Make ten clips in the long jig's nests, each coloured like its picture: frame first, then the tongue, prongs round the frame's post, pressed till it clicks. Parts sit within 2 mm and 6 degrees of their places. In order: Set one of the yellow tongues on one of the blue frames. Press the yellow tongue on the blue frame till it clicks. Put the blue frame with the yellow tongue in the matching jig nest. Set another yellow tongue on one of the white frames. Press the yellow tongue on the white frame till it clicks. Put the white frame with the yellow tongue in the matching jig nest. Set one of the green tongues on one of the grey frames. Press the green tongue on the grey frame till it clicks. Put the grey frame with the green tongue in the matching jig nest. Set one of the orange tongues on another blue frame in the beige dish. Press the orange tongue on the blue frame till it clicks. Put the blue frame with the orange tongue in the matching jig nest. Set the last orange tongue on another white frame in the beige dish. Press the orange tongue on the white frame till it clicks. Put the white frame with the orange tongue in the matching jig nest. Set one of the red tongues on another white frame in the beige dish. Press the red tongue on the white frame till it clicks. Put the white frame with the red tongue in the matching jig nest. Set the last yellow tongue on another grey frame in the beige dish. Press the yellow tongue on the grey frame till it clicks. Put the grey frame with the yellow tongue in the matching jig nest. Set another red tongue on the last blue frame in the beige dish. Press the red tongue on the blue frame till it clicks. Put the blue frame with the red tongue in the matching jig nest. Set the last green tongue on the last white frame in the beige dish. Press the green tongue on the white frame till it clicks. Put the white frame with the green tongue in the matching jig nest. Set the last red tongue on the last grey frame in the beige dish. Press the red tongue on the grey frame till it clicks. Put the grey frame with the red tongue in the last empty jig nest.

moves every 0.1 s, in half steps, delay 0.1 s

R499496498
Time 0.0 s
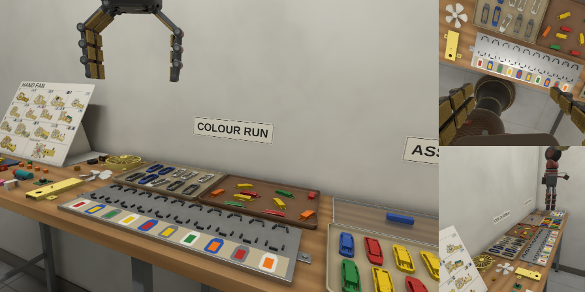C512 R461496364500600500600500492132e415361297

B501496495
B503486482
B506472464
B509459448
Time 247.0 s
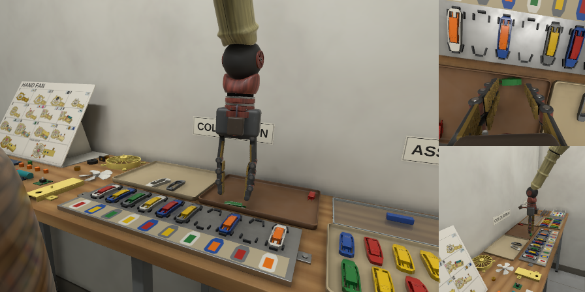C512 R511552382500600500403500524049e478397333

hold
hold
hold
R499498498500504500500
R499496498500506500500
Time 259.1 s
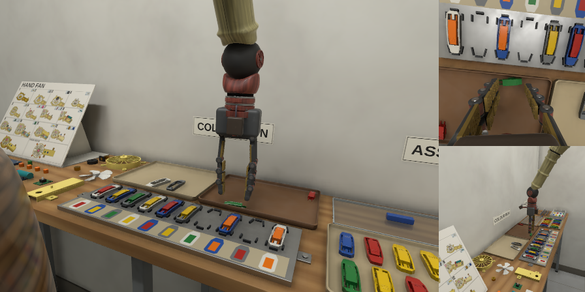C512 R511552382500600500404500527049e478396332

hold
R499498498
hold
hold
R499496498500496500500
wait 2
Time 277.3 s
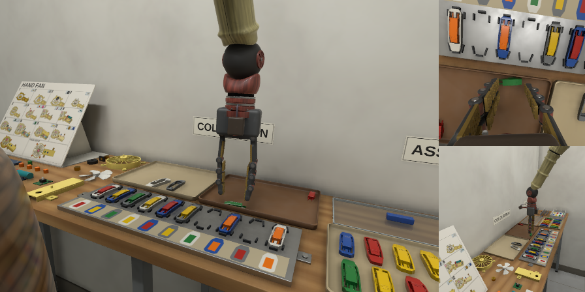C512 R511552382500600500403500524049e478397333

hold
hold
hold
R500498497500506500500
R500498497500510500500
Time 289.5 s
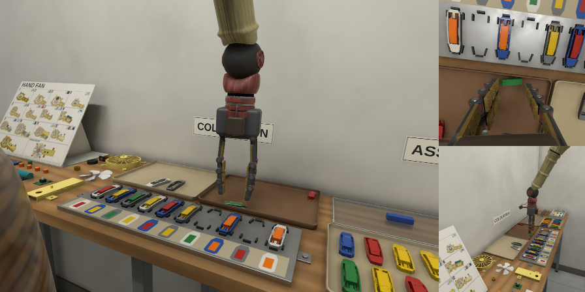C512 R511552382500600500403500525049e478396332

R499496498500502500500
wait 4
R499498498
hold
hold
hold
R499496498500496500500
R499496498500492500500
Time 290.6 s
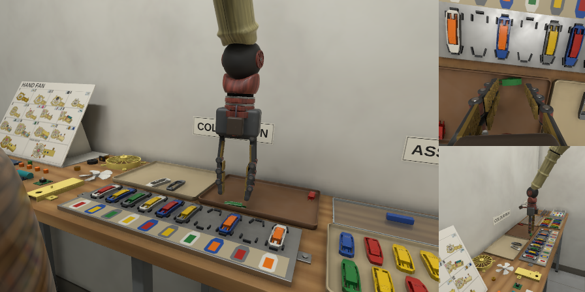C512 R511552382500600500403500526049e478396332

hold
hold
R500496497500502500500
R500496497500504500500
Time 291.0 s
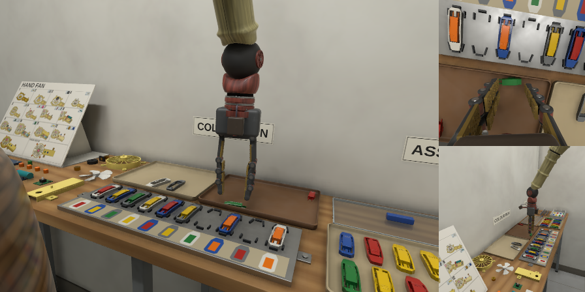C512 R511552382500600500403500523049e478396332

hold
hold
R499498498500502500500
hold
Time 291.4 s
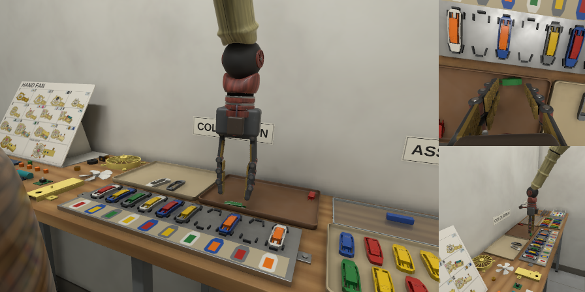C512 R511552382500600500403500525049e478396332

hold
hold
hold
R502496499
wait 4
R499498496500498500500
hold
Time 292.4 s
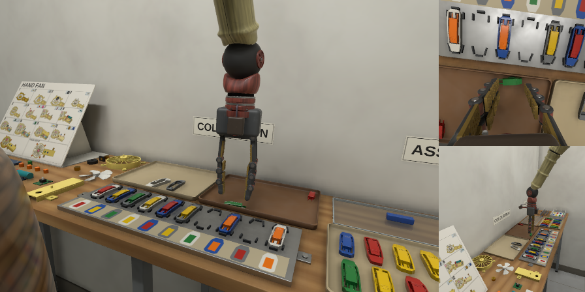C512 R511552382500600500403500525049e478396333

hold
R500496500
hold
hold
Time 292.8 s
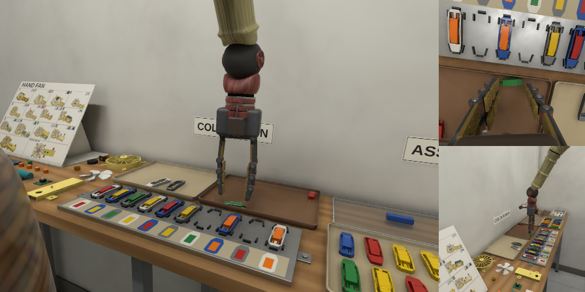C512 R511552382500600500403500524049e478396333

hold
hold
R499496498500502500500
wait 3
R499498498500498500500
hold
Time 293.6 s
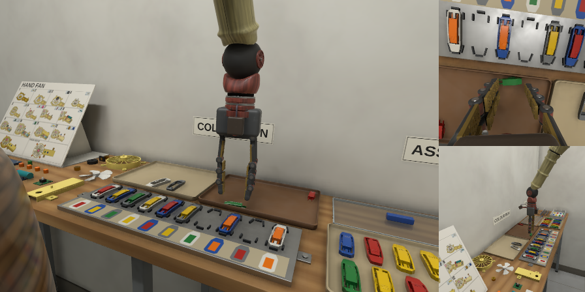C512 R511552382500600500403500525048e478397333

R498498497500498500500
R500496497
R500496497
hold
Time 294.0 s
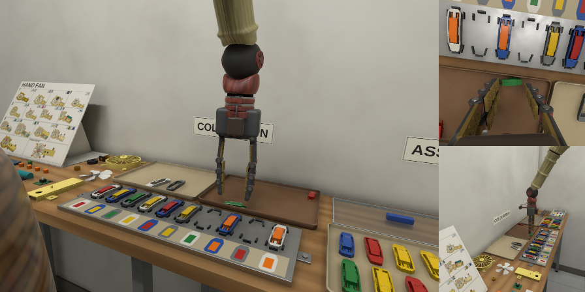C512 R511552382500600500403500524049e478397333

hold
R499496498500502500500
R499496498500504500500
hold
R500498497
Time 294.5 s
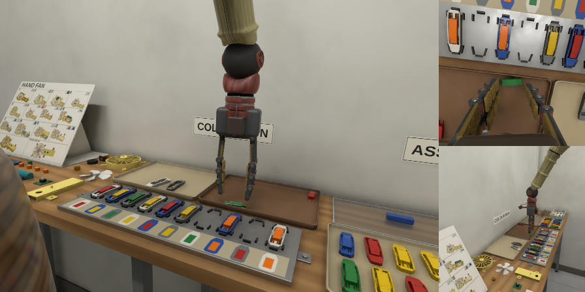C512 R511552382500600500403500526049e478396333

hold
hold
R499496498500498500500
R499496498500496500500
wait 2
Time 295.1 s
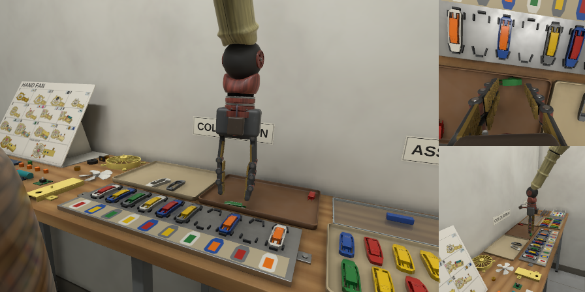C512 R511552382500600500403500524048e478397333

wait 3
R499496498502502499500
hold
R499498498500502500500
R500498497
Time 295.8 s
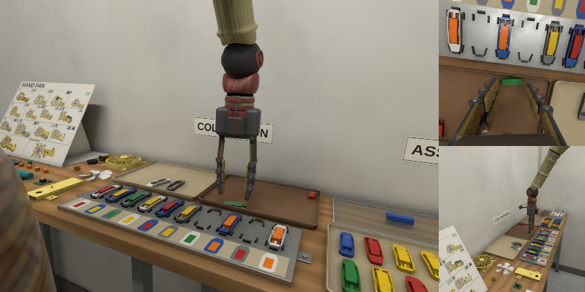C512 R511552382500600500403500525049e478396332

hold
hold
R499496498
R500496500500498500500
hold
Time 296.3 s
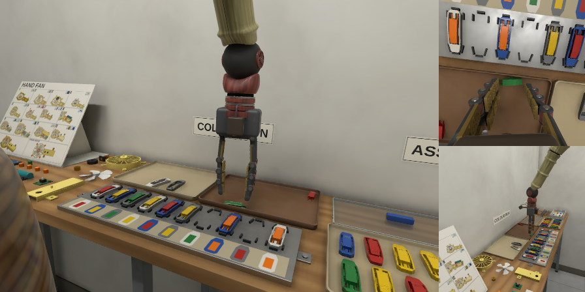C512 R511552382500600500403500525049e478397333

hold
hold
R498496497502498499500
R496496498502496499500
R496498498500496500500
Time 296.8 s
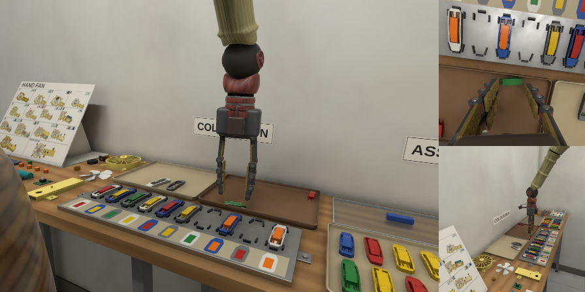C512 R511552382500600500403500524049e478396332

hold
hold
hold
R500496497501502502500
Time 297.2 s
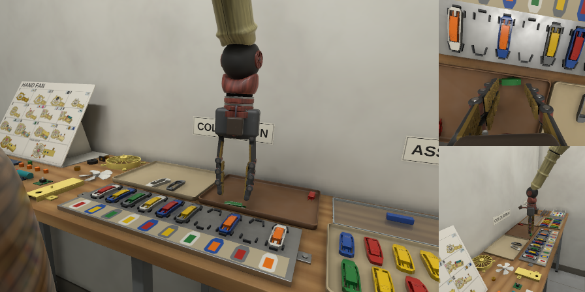C512 R510552382500600500403500522049e478397333

R502496496
R503496498500502500500
hold
hold
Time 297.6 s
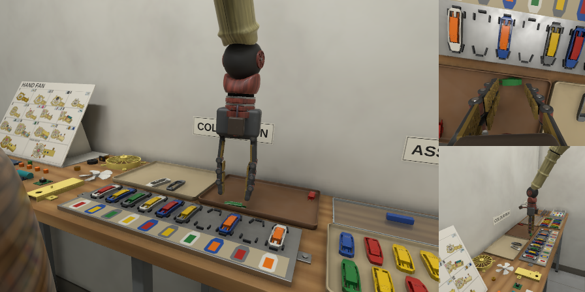C512 R511552382500600500403500524049e478397333

hold
R496496498500502500500
R496496498500504500500
hold
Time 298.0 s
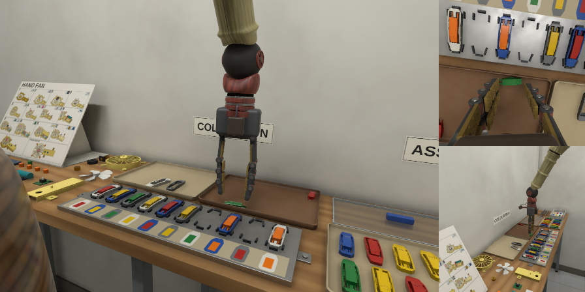C512 R511552382500600500403500524049e478397333

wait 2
R502496496
R502496496502498499500
hold
R499498498500500500500
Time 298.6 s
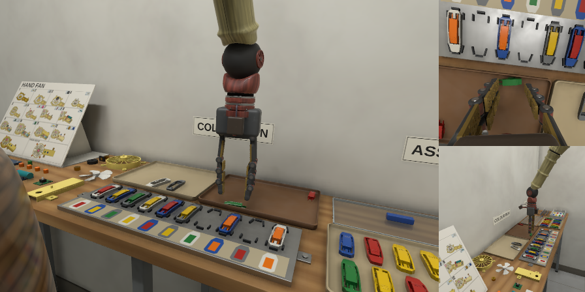C512 R511552382500600500403500524049e478396332

hold
hold
hold
hold
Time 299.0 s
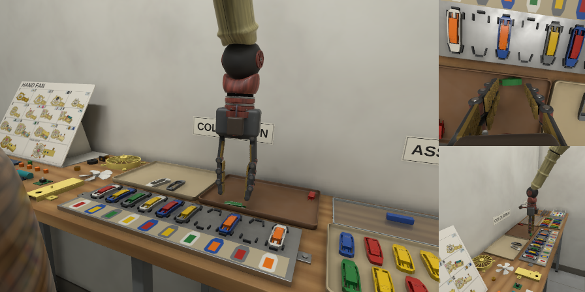C512 R511552382500600500403500525049e478396333

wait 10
R499496498500502500500
hold
R499498498501502502500
hold
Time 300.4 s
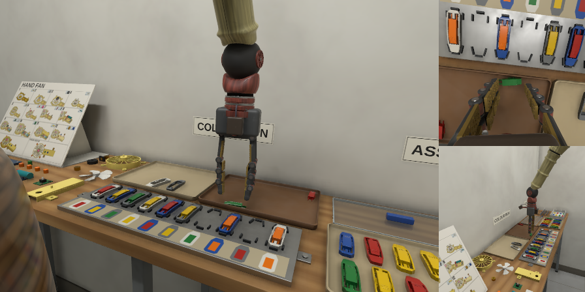C512 R511552382500600500403500526049e478396333

hold
hold
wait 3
R500496497499502498500
R500496497499506498500
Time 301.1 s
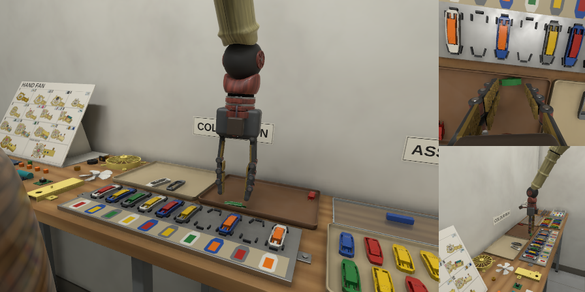C512 R511552382500600500404500527049e478396333

R499496498
hold
hold
hold
R499496498500496500500
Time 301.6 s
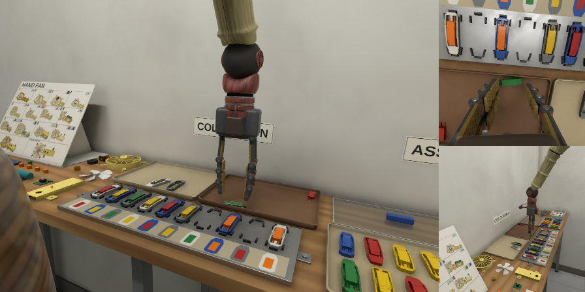C512 R511552382500600500404500529049e478396333

R499496498500494500500
hold
R500498497500498500500
hold
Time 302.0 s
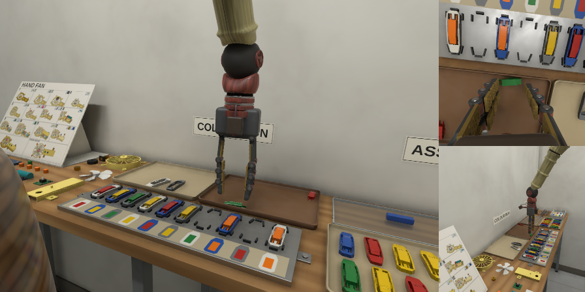C512 R511552382500600500403500526049e478396333

hold
R499496498503502500500
R500496497
R500496497500502500500
hold
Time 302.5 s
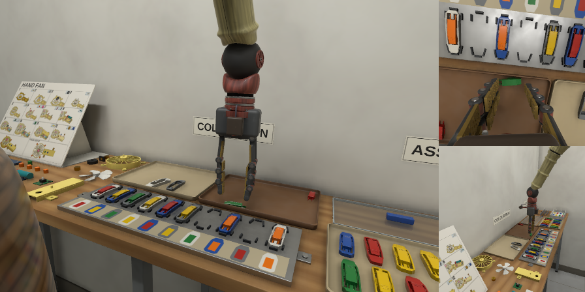C512 R511552382500600501404500527049e478396332

hold
hold
R499496498500498500500
R499496498500496500500
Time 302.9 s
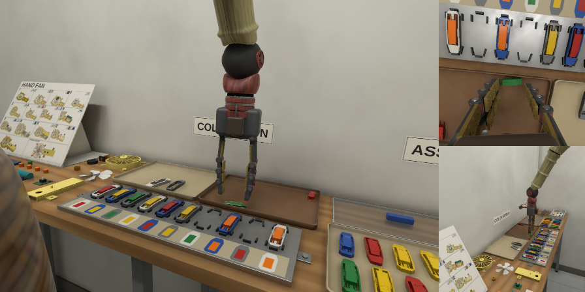C512 R511552382500600500404500526049e478396332

hold
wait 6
R502498499502498499500
hold
R500496497500500500500
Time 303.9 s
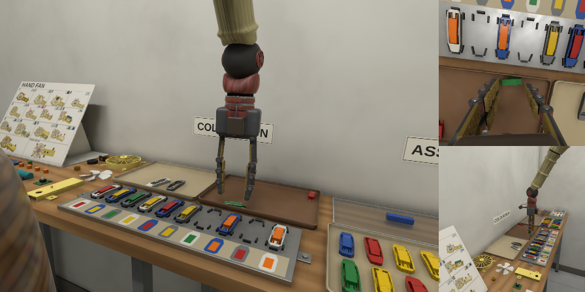C512 R511552382500600500403500524049e478396332

hold
hold
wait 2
R498498497
hold
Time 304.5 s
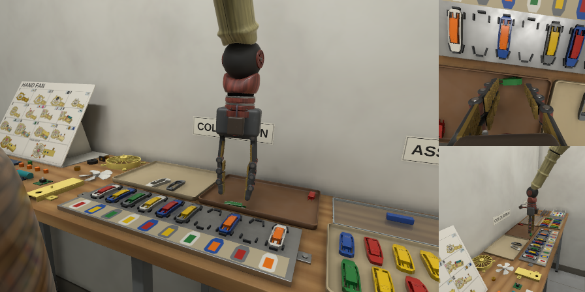C512 R511552382500600500403500525049e478396332

hold
hold
R502496499500502500500
R502496499500504500500
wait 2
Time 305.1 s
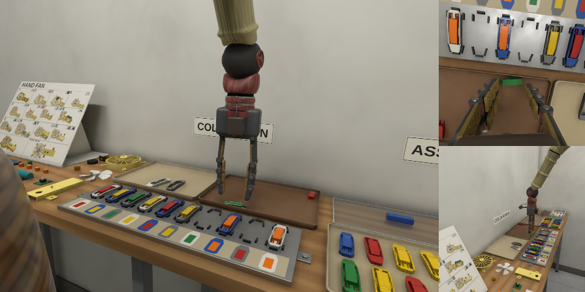C512 R511552382500600500403500526049e478396332

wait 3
R499496498500498500500
R499496498500496500500
hold
R499498498
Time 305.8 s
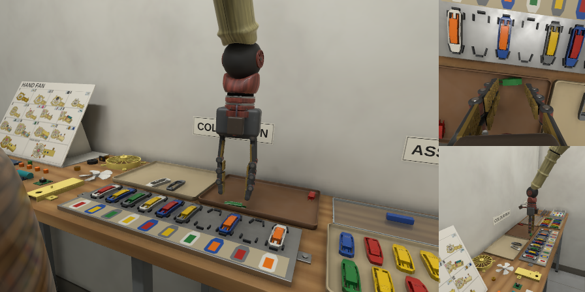C512 R511552382500600500403500525049e478396332

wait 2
R499496498501498502500
hold
R500496497500498500500
hold
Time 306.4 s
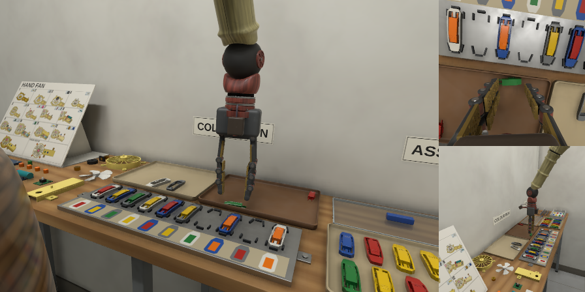C512 R511552382499600500403499524049e478396332

hold
hold
R499498498500504500500
R499498498500506500500
hold
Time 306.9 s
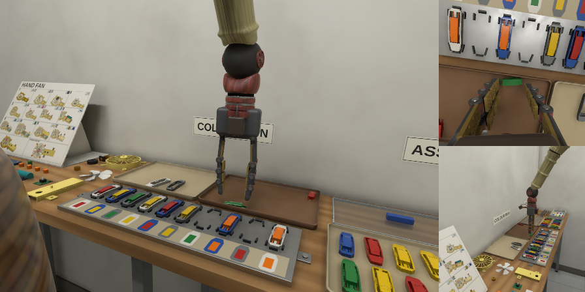C512 R511552382500600500403500524049e478396333

R499496498502502499500
hold
hold
R500496497500502500500
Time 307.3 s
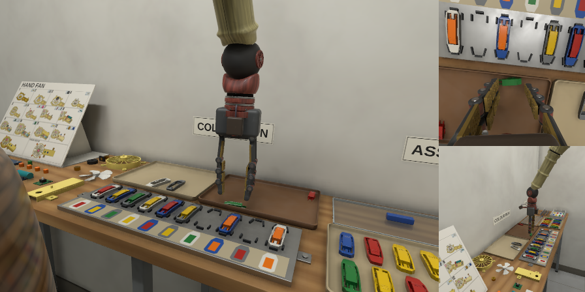C512 R511552382500600500404500526049e478396332

R502498499500504500500
R502498499500504500500
hold
hold
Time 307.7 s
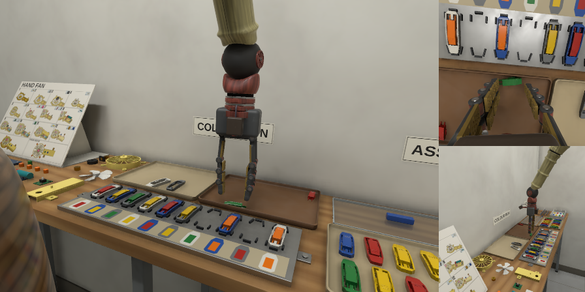C512 R511552382500600500404500528048e478396333

R499496498500496500500
R499496498500494500500
R499496498500494500500
hold
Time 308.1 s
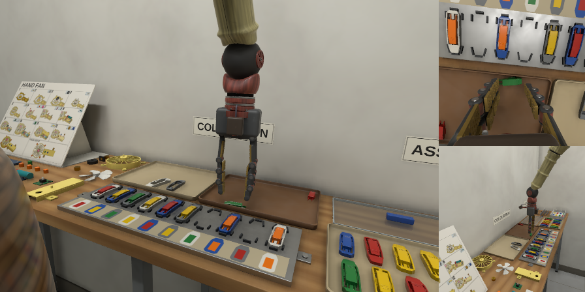C512 R511552382500600500403500526049e478396333

hold
R499496498500502500500
hold
R499498498500502500500
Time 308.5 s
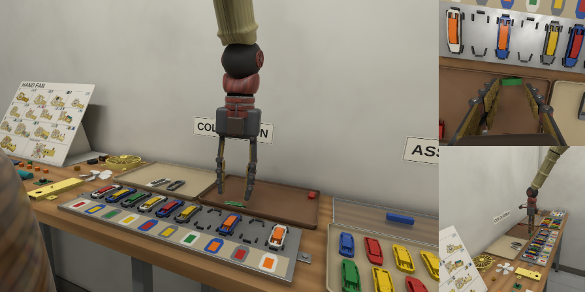C512 R511552382500600500403500526049e478396333

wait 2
R500496497
hold
R499496498501498502500
R499496498
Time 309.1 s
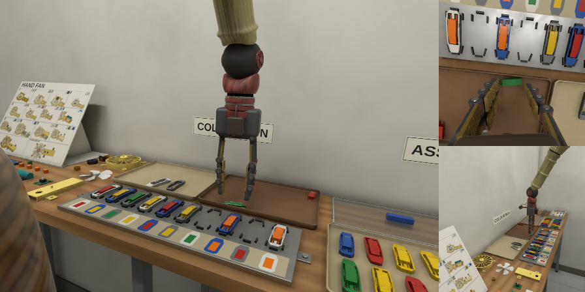C512 R511552382500600500404500526049e478396333

R499496498500498500500
hold
hold
hold
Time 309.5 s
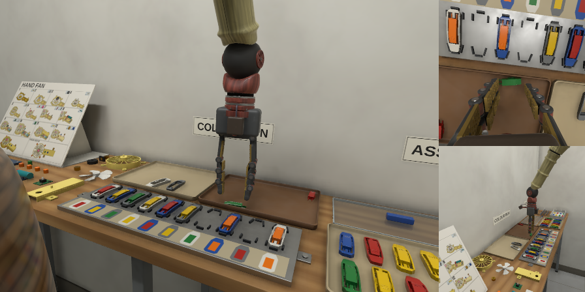C512 R511552382500600500403500525048e478396333

R500498497
R502498496
hold
R502496499
hold
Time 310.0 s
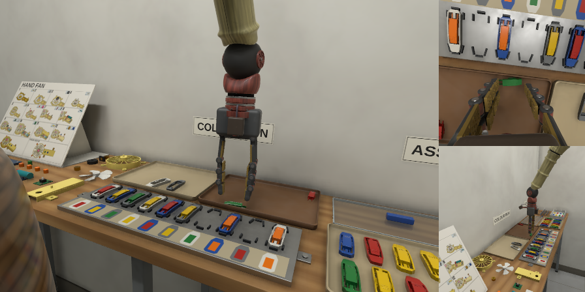C512 R511552382500600500403500525049e478396332

hold
hold
R497496500500502500500
hold
hold
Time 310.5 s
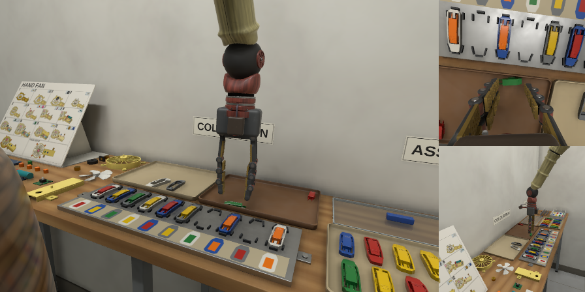C512 R511552382500600500403500526049e478396333

hold
R500498497
R499498496500502500500
hold
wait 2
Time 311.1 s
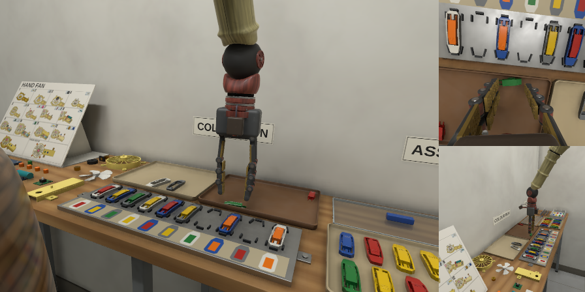C512 R511552382500600500404500527049e478396333

R500496497502498499500
hold
hold
R500498500
hold
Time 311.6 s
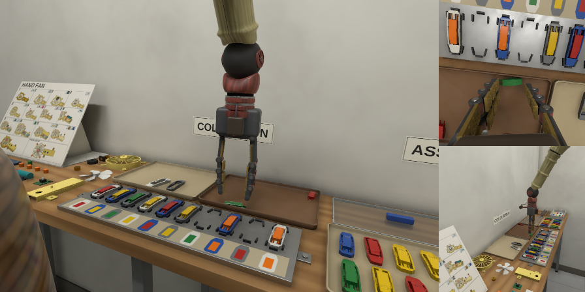C512 R511552382500600500403500526049e478396332

hold
R499496498
R499496498500502500500
hold
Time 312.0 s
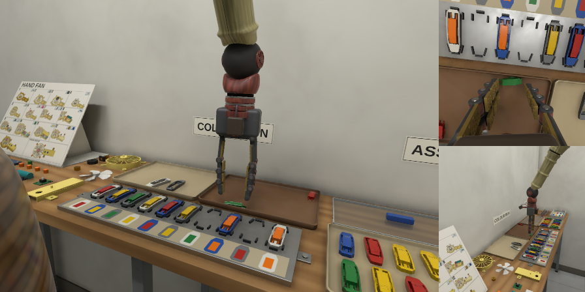C512 R511552382500600500404500526049e478396332

hold
hold
R500496497500498500500
hold
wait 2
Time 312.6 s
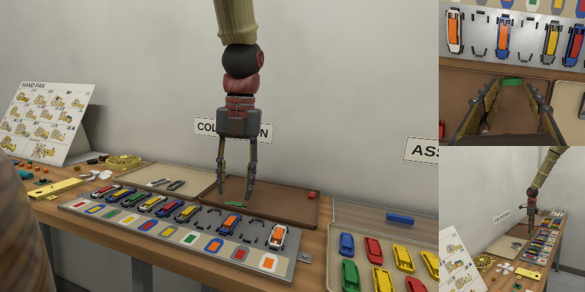C512 R511552382500600500403500526049e478396332

hold
hold
hold
R498498497500496500500
R496498498500492500500
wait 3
